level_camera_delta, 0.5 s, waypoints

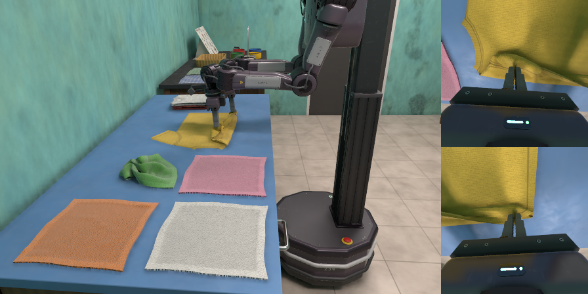R 40 486 1543, 10 100 -1, 11 0 99, 4. L -36 460 1271, 5 100 0, 11 0 99, 3. Base. Camera 1285, -2 41 91, 100 4 0

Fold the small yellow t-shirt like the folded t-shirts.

R486512501499500490502 L464532503498500484502 B500500500
